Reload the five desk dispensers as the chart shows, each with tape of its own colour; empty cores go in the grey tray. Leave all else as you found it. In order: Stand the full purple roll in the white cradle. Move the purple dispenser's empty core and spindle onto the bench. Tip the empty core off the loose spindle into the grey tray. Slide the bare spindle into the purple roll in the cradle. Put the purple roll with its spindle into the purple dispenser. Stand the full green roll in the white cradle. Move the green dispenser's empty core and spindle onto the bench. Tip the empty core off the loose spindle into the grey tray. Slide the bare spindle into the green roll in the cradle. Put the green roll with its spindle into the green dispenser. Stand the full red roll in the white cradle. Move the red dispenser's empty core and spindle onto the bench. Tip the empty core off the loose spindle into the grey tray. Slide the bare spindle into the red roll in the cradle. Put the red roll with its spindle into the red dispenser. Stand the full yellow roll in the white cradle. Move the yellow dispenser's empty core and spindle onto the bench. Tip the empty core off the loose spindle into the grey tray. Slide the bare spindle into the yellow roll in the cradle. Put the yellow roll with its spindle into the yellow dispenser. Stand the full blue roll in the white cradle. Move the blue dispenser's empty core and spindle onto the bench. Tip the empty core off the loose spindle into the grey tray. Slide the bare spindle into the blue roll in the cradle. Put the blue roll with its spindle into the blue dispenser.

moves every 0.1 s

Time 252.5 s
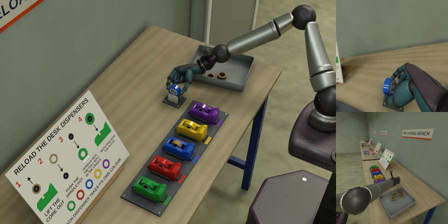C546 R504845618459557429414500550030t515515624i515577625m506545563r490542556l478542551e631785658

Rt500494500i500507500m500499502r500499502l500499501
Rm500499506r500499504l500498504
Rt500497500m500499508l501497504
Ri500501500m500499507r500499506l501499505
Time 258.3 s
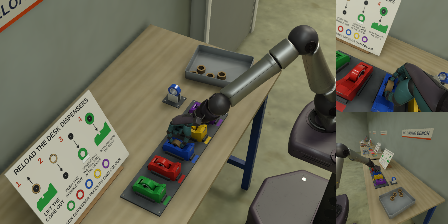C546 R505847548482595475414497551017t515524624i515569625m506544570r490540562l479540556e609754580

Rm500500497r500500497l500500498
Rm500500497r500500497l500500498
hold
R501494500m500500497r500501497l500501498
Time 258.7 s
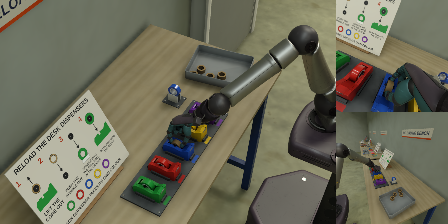C546 R505847548482595475414497551017t515524624i515569625m506544567r490540559l479540554e609754580

R502488500
R501477502m500500497l500501498
R501469506500500499500
R498464522499500498500m500501498r499501499l500501499
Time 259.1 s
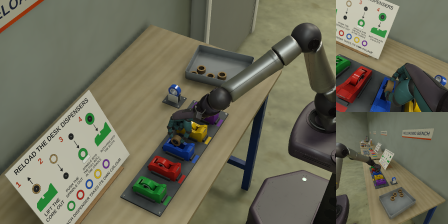C546 R505839549482595474414498551017t515524624i515569625m507544564r490541557l478541552e612752581

R496464538
R493468553498500497500
R493472559498500497500r500502499
R493478562498500496500
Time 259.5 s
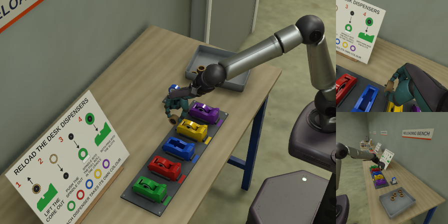C546 R502828567486595473414502551017t515524624i515569625m506545563r490542556l478542551e616750590

R493483564498499496500
R492489565498499496500
R492493566498500497500e495508533
R492497566498500497500e493510533
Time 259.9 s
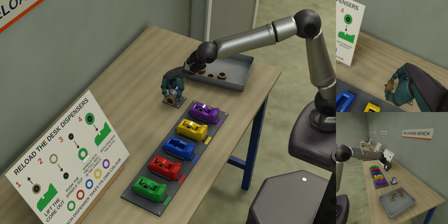C546 R499825589490595470414507550017t515524624i515569625m506545563r490543556l478542551e616752600

R492498566498500497500e492512533
R492500566498500497500
R492501565498500497500
R493506565498500497500
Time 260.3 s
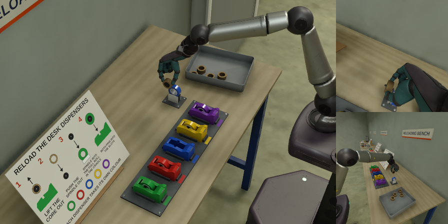C546 R496825612494595468414512550017t515524624i515569625m506545563r490543556l478542551e613756611

R493511564498500497500
R493520562498500497500
R493527559498501497500
R493534555498501497500
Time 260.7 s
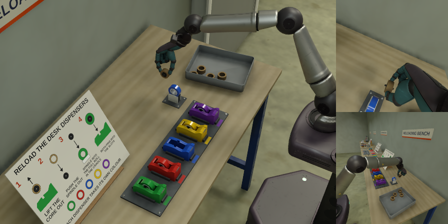C546 R494832633498594465415516550017t515524624i515569625m506545563r490543556l478542551e607764622

R494537551498500497500
R495536543499500497500
R497534534499500498500
R499530521
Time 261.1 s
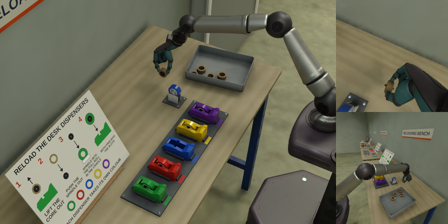C546 R492844647501593464416520550017t515524624i515569625m506545563r490543556l478542551e601775631

R500527511
R500520504500500500500
R501514501
R501507500
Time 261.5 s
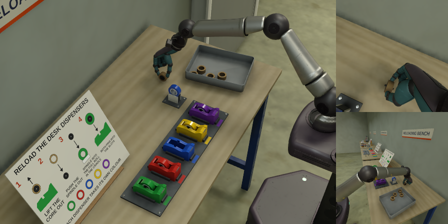C546 R492852650501593463416521549017t515524624i515569625m506545563r490543556l478542551e599779633

Rt501508498i501492498
Rt500503500i500497500
Rt500499500i500501500
Rt500497500i500503500
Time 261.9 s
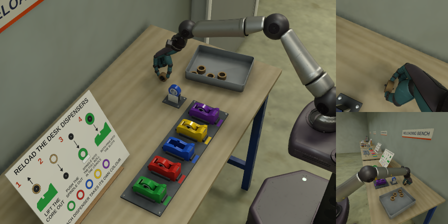C546 R492853650501593463416521549019t515523624i514570626m506545563r490543556l478542551e599779634

Rt500495500i500505500
Rt500493500i500507500m500499505r500498503l501498502
Rt500496500i500505500m500498507r500497504l500499503
Ri500502500m500499509r500498506l501498506
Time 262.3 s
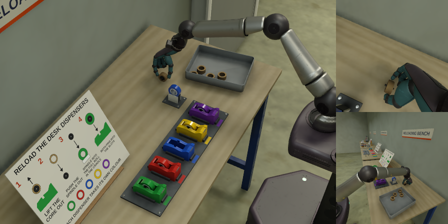C546 R492853650501593463416521549028t515517624i515577626m506543568r490541559l478540554e599779634

Rm500500506
Rm500501504r500500502l500500503
Rr500500502l500500502
Rr500500502l500500502
Rm500500501
Rr500500502
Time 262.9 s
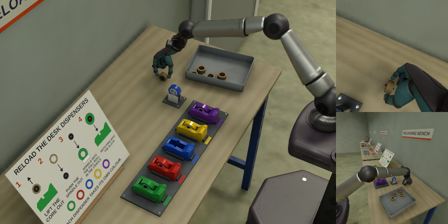C546 R492853650501593463416521549028t515517624i515577626m506544574r490540565l478539559e599779634

Rr500500502
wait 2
R500499498505499499500
R499498495510498498500
R498498491515497497500e493491481
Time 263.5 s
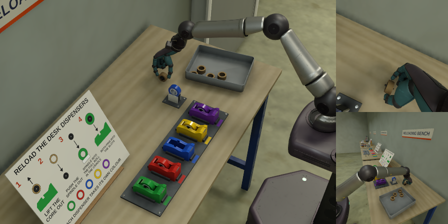C546 R492853649503595468415519550028t515517624i515577626m506544574r490540566l478539559e599778632

R498498489519497497500
R497499488521497497500
R496499486522497497500
R495501486521498497500
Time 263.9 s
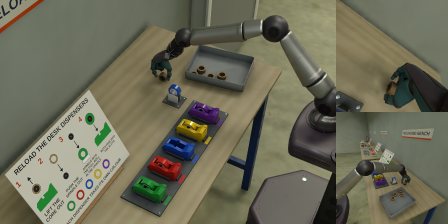C546 R490853646507599491414511550028t515517624i515577626m506544574r490540566l478539559e596773622

R494502486521498497500
R490502491518499497500
R486501497516499497500
R483501505512500497500
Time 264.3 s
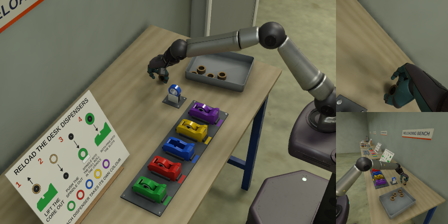C546 R488854643511599511413504550028t515517624i515577626m506544574r490540566l478539559e590773611

R483500509510500498500
R489500510
R496499509
R501499507
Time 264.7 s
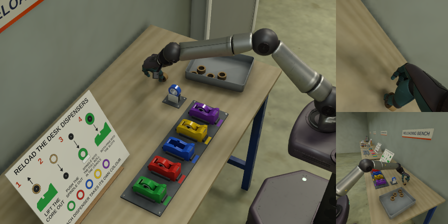C546 R482854647513597522413501550028t515517624i515577626m506544574r490540566l478539559e585778609

R503499505
R503500503
R503500502
R503500503
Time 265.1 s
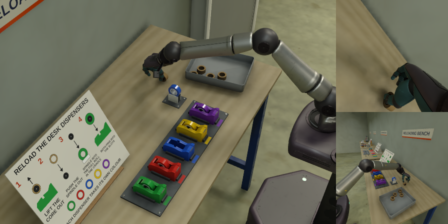C546 R483854648513597522413500550028t515517624i515577626m506544574r490540566l478539559e585778610

hold
R502500503
R502500502
hold
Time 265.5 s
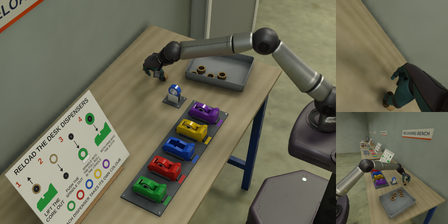C546 R483854649513597522413500550028t515517624i515577626m506544574r490540566l478539559e586778610

Rt500505500i500494500
R503496498499500501500
R505492494497500502500t500505500
R512483490492500505500t500504499i501495499
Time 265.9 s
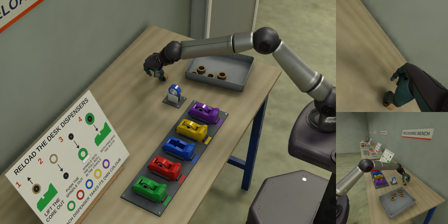C546 R484854648512597521413500550021t515522624i515571626m507544574r490540566l478539559e586777610

R519475489486500508500t500501500i500499500
R524476500482500510500
R526482513480500511500
R524493525479500511500
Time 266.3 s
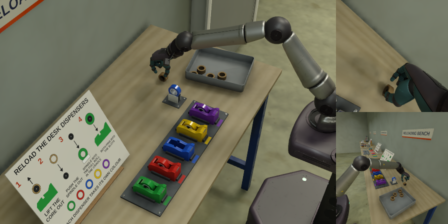C546 R490847647502600503413500550019t515523624i515571626m507544574r490540566l478539559e598768616

R521500529479500512500
R514508522480499511500
R508514512482500511500
R503516504486500508500
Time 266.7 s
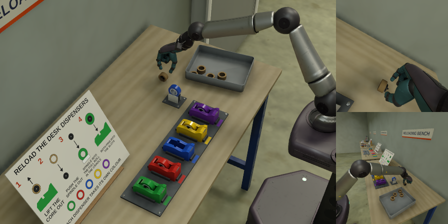C546 R495848653488597479413500550020t515523624i515571626m507544574r490540566l478539559e607770631

R502516501490500506500
R501513501494500503500
R501512501497500502500
hold
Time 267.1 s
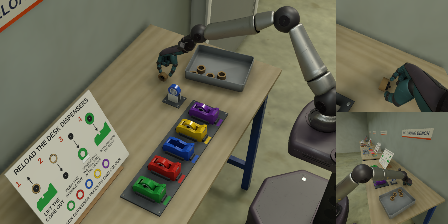C546 R495853653483594471413500550020t515523624i515571626m507544574r490540566l478539559e609774637

R501504499
hold
hold
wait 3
Rt500502500i500496500
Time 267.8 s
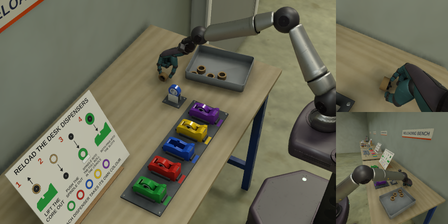C546 R495855653483594470413500550020t515523624i515571626m507544574r490540566l478539559e609774637

R501499500500501500500t501505499i501494499m500500498r500500498l501500498
Rt500502500i500497500m499500500r500499500l501500500
R500499499i500501500m500500501l500500501
Rr500500501
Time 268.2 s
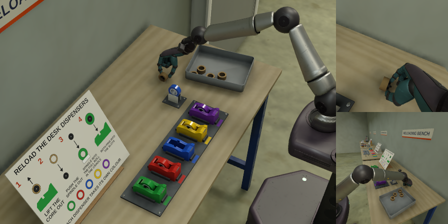C546 R495855653483594470414500550015t515525624i515567625m506543574r490540566l479539559e609774637

hold
hold
Rt500505500i500495500
hold
Rt500505500i500494500
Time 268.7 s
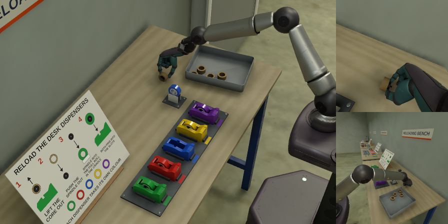C546 R494854653483594470414500551012t515528624i515566626m507544575r490540566l478539560e608774637

Rt500499500
Rt500504499i500495499m500500499r500500499l500500499
Rt501505498i501495498m500500497r500500497l500500497
Rt501508498i501494498
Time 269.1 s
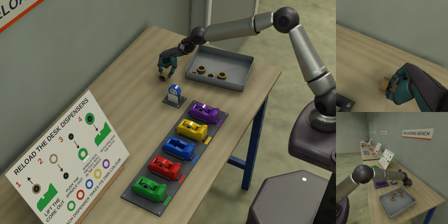C546 R494854653483594470414500550011t515528624i515564626m507544574r490540565l478539559e608774637

Rm500500497r500500497
Rt500506499m500500497r500500497l501501498
Rm500500497r500501498l501501498
Rm500500497r500501498
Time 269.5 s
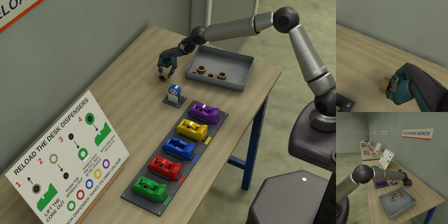C546 R494855653483594470414500550010t515528624i515564625m507544569r490541561l479540555e608774637

hold
R502495500498500501500t501508498i501493498m500500498r500501498l500500499e504503507
R503488501494500503500m500500498l500500498
R508479503493500504500m500500497r500501498
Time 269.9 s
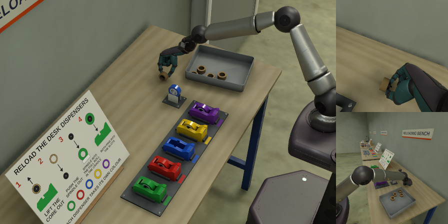C546 R494853653482593468414501551010t515529624i515563625m507544567r490541559l479541554e610774638

R516470507494500504500l500501498
R527462509496501502500m500501498r499501499
R538457513
R547458515500501500500
